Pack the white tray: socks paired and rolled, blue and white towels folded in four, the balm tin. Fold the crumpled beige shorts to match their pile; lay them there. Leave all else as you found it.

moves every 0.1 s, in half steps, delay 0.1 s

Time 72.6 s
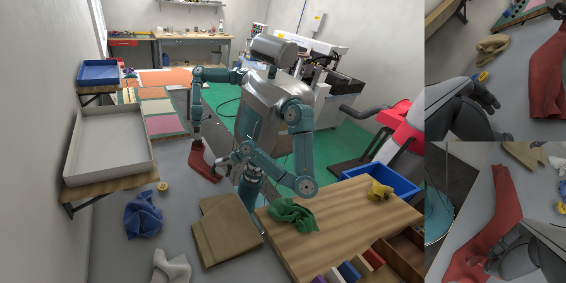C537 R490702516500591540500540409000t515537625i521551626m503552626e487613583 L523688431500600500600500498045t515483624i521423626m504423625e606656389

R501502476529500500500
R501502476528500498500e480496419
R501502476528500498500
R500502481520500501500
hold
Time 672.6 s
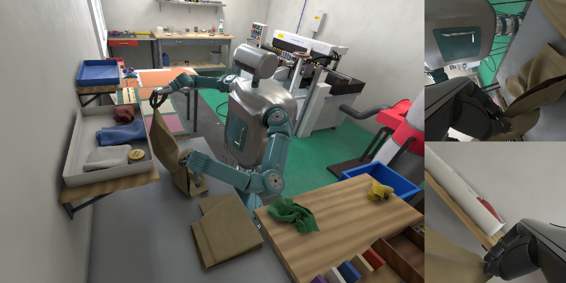C537 R429633500458586472430450449000t514537625i521549625m505552626e476629595 L478656417431561538443486419000t516464625i522450625m505453626e562641376

hold
hold
hold
hold
hold
hold
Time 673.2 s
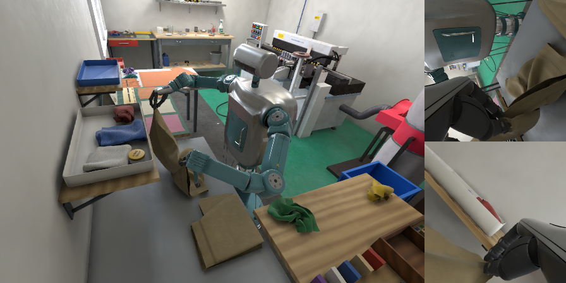C537 R429633500458586472430450449000t514537625i521549625m505552626e476629595 L478656417431561538443486419000t516464625i522450625m505453626e562641376

hold
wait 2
R500504500 L498502501
R500522500500504500500 L494516499501496497500e500498500
R500542500500506500500 L491532497501492494500
R499552498499508503500 L487538494504490495500
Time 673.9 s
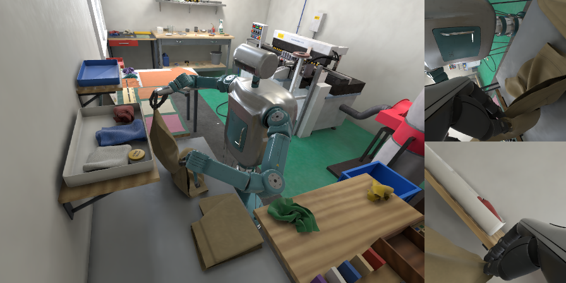C537 R429637500458586472429450450000t514537625i521549625m505552626e477631595 L477658417431562537444487418000t516464625i522450625m505453626e562641376

R499552498499508503500 L487538494504490495500
R499552498498508501500 L487538494503490493500
R499552498498506501500 L485536496503492493500
R497552499499508503500 L484536494503490493500
R496550498501508502500 L484536494504490495500
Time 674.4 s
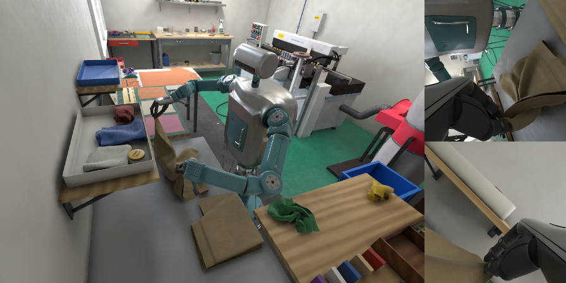C537 R429651500455585474427448455000t514538625i521549625m505552626e479639594 L473669415432565534451493413000t516464625i522450625m505453626e560645378

R496550498500508500500 L484534494504490495500
R496550498498508501500 L484534494503490493500
R492550498499506503500 L482534495504490495500
R488550496499504503500e504522492 L482532495503490498500
R483550492498504501500e502520489 L481532493503490498500
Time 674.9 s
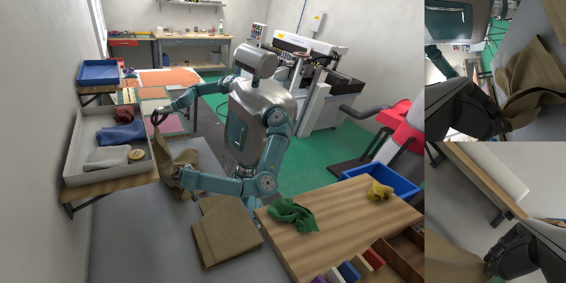C537 R427664499452585477425447461000t514538625i521549625m505552626e481646592 L469678413432567530459499409000t515464625i522450625m505453626e558649381

R479550490500506500500 L480532492502488496500
R475550490501506502500 L480532492502488496500
R471550488499504503500 L480532492503490498500
R467550486498504501500 L478530493505490497500e486506512
R464548485498506501500 L478528493505488497500e485504510
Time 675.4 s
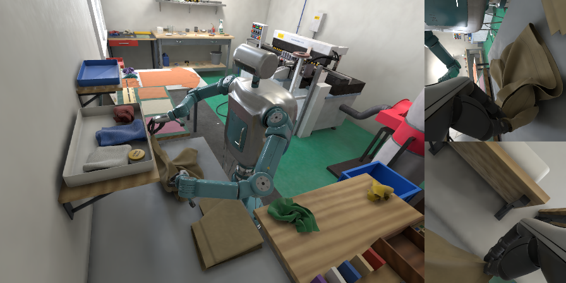C537 R420677497450584479424446464000t514538625i521549625m505552626e481653586 L463687411431568525468503405000t515464625i521450625m505453626e555652384

R462546487 L477528491503488498500
R462544487499504503500 L477528491503490498500
R462540487499506503500 L477522491502490496500
R465538487 L476520489502488496500
R467534486498504501500 L476518489504488499500
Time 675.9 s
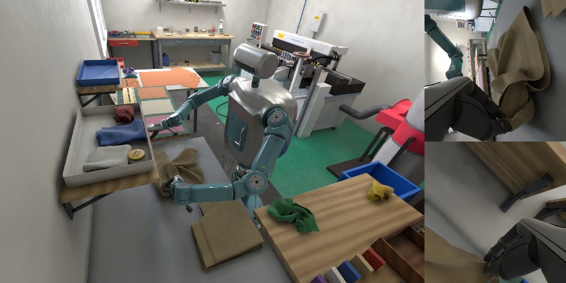C537 R410689493448583481423444468000t514538625i521549625m505552626e481659578 L457694409431570521477507403000t515464625i521450625m505453626e550653388

R467532486499504503500 L475516490506488501500
R465532487e494506466 L475516490503488501500
R463530488499504503500e491504465 L473516489503488501500
R462528487e493506461 L473516489506488501500
R463528484 L473516489506486501500
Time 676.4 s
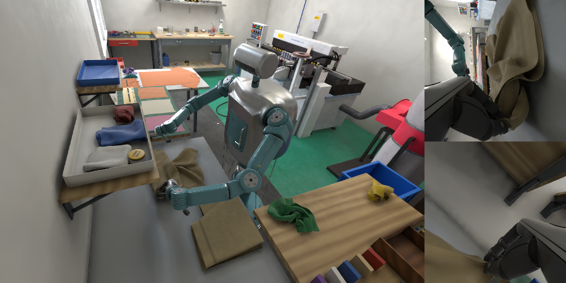C537 R400698489446582482423443471000t514538625i521549625m505552626e480661568 L450698406429569516488511401000t515464625i521451625m505453626e544654392

R461526485498504501500 L472514487503486501500
R461524485 L472512487503488501500
R461524485499504503500 L471510485506488501500
R460522486 L471510485506488501500
R458520484499504503500 L468510485504486499500
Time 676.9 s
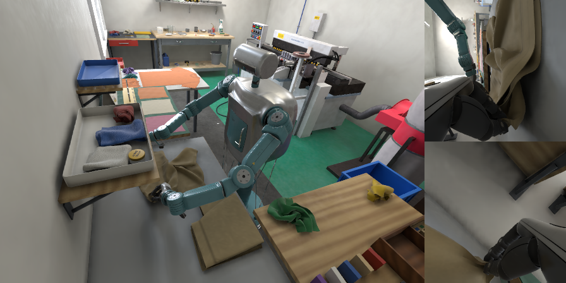C537 R390705485444581483423442473000t514538625i521549625m505552626e479662554 L443702402427567512499516401000t515464625i521451625m505453626e536652398

R460516486 L470506487503488501500
R477512491500502500500
L493502497500498500500
L499502498500498500500
R500500500
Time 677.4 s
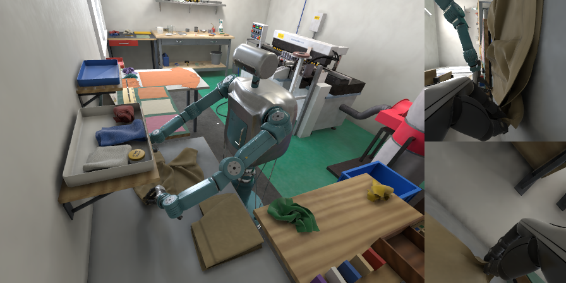C537 R383708483443581484423441475000t514538625i521549625m505552626e479661545 L438703400426567508505518402000t515464625i521451625m505453626e529647403

hold
hold
hold
R497500499t505535483i497479489 Lt504465484i497522489m501511493
Rt504522490i498490495m499497496 Lt503478490i498510495m500501496
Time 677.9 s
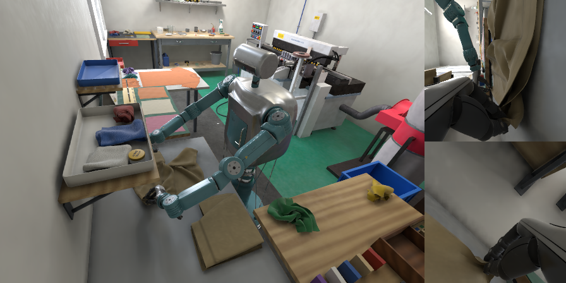C537 R383708483443581484423441475000t514538625i521549625m505552626e479661545 L438703400426567508506518402000t515464625i521451625m504453626e529648403

R497500499t502500497i500509500m499512499 Lt501500498i500491500m500488501
R497498499t502485499i500520501m499519500 Lt500514500i500481501m500479501
R497498499t502481500i501522500m500518500 L502498499t501517500i501478500m501482500
R497498499i500517500m500511500 Lm500486499
R499498498t500494500i500507499m500504500 Lt500505499i500493499
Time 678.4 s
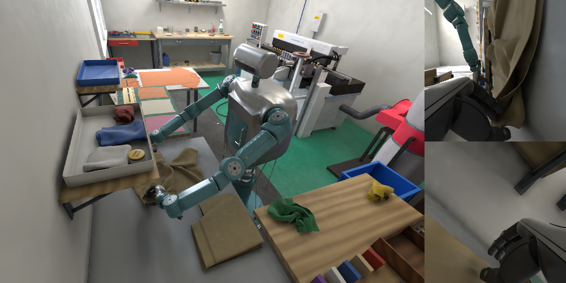C537 R382708483443581484423441475034t515522624i521571625m504572625e479660544 L438703400426567508506518402033t515478624i521429626m504431625e530649402

R499496498i500501500 L502498499t500501500i500499500
R503492501 L508494494
R506484501 L516488487
R509476503 L526482481
R511468505 L531476477
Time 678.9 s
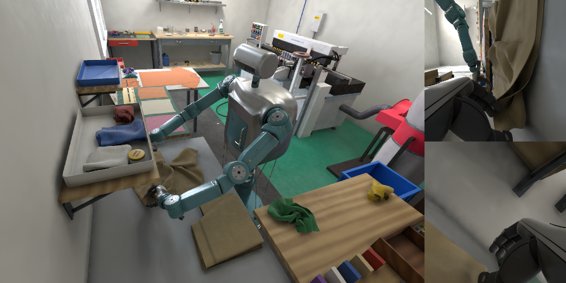C537 R383704483443581484423441475037t515521624i521572625m504573625e478660547 L441700397426567508506518402037t515479624i521428626m504428625e537652397

R515466504 L534472480
R518466505e491490537 L534472487502500499500
R519470507502498496500e491486537 L534476494507498493500e543498467
R521472506503496493500 L531478499510494486500
R528474506503496491500 L530478502512492482500
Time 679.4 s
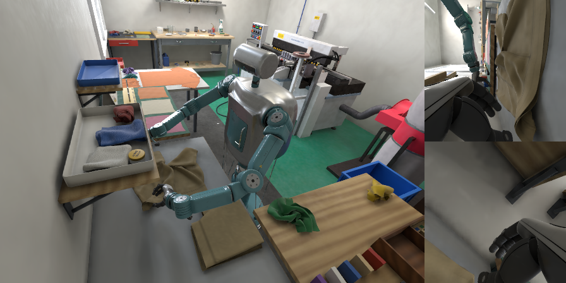C537 R388696484445582484422443473036t515521624i521572625m504573625e476658557 L450694394430571508509521403037t515479624i521428626m504428625e549653388

R533474507503496491500 L531478503515492483500
R539474508503494491500 L532478505515492483500
R544476509503494491500 L532480505515492483500
R550476510503496491500 L535482506514492481500
R553478511503496491500e499486539 L538480506512494482500
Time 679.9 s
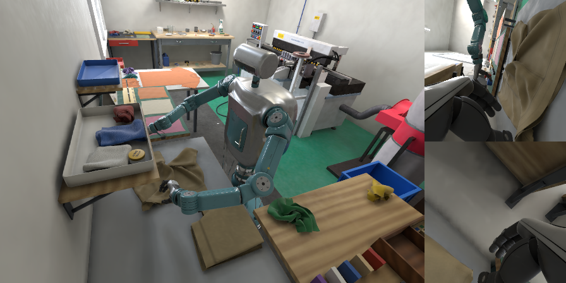C537 R400689487453587485419451468036t515521624i521572625m504573625e476656567 L459689396441580513521531407037t515479624i521428626m504428625e558651382

R558478512503496491500e499484539 L539480508513494484500
R561478512503494491500 L540482510515492483500
R567480514503494491500 L542482508514492481500
R564482513503496491500 L540484510513492484500
R540490507 L526490507508496490500
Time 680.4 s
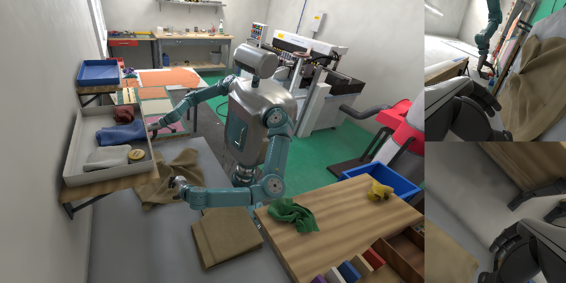C537 R417684490461591485417458463036t515521624i521572625m504573625e477653577 L471684398453586519533538413037t515479624i521428626m504428625e568649378

R514496503
hold
hold
R523488516502492496500t500499500i500501500 L515500526502500496500t500502500i500497500m500497500
R548476533504482492500 L530500552504502492500t500503500i500496500m500496500
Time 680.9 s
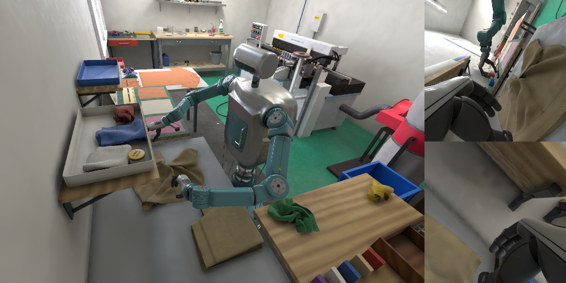C537 R420683491463592485417460461037t515521624i521572625m504573625e477652580 L473684401456587521535538414037t515480624i521427626m504427625e570648377

R559472545504480492500 L535498563503502491500t500503500e527492490
R556474545504480492500e513458566 L532498563503502491500e521490491
R554476541506478491500 L528500561503502491500e516494495
R552478542506478491500 L525502560506502491500e511498498
R552482542506480491500 L523500559506502491500
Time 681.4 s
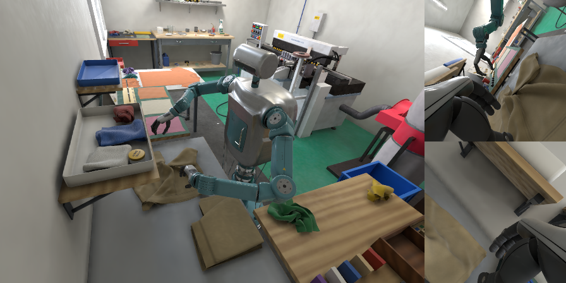C537 R435676503472595484424468443038t515520624i521573625m504573625e481641597 L481684417463590524537538415043t515482624i521424626m504424625e575647375

R549484542505480489500 L520500559503504491500
R546488541505478489500 L516500557503504491500
R544494541504478492500 L513498556503502491500
R544496541506480494500 L510500556504502492500
R544500541504480495500 L508504555504502492500
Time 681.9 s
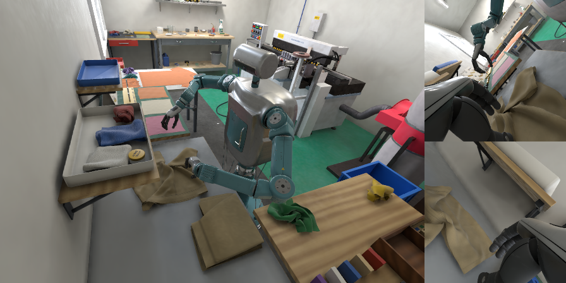C537 R448673514482597484434476428038t515520624i521573625m504573625e490630611 L486683433471592528538538415043t515482624i521424626m504424625e573648376

R544500541504480495500 L505508554504504492500
R541502540504480495500 L503510555503504493500
R539502541504480495500 L502514554503504493500
R538504542504480495500 L502518554503502493500
R536506541506480494500 L501520552503502493500
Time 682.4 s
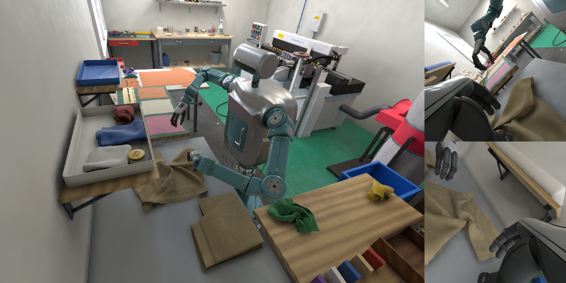C537 R459674525488598485448481417038t515520624i521573625m504573625e501619620 L487687448479592532538538416043t515482624i521424626m504424625e567652379

R535508539506480494500 L498520552503504493500
R534508540504480495500 L495522551503504493500
R530510538504482495500 L492522546503502493500e470512520
R518506524502488496500 L495514529
hold
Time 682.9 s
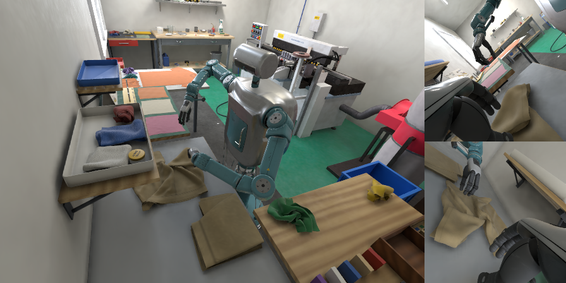C537 R467676535494599487461486409038t515520624i521573625m504573625e510611625 L486692460485593534538538415043t515482624i521424626m504424625e560656384

L500502500
hold
L501500502497500499500t500499500i500501500m500501500
L499506513489498495500
L499512524482494491500
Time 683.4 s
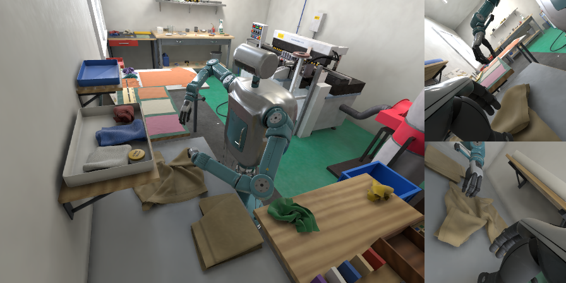C537 R468676535495599487462486409038t515520624i521573625m504573625e510611625 L486693461486594531539534415042t515482624i521425626m504424625e559655385

L498514530480490487500
L499514527478490488500
L500516526478492488500
L499518524477490487500
L495520522477490487500
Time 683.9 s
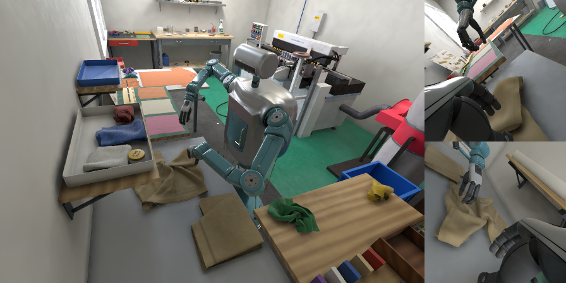C537 R467676535495599487462486409038t515520624i521573625m504573625e509611625 L486697467495599511549511414042t515481624i521425626m504425625e549655389

L497520521478490488500
L498520518478490488500
L496520515479492490500
L496522512487496494500
L499524510
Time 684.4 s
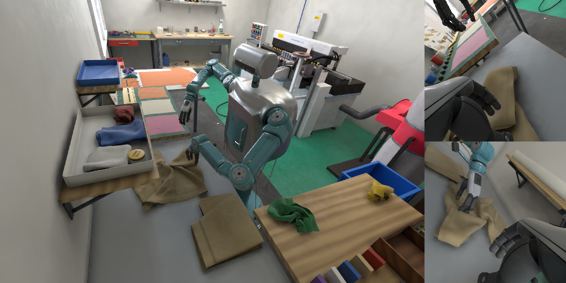C537 R467676535495599487462486409038t515520624i521573625m504573625e509611625 L485703471505600493556491417042t515481624i521425626m504425625e540655397

L500528507499500498500
L499528506
L499528506
L499526506
L499516503
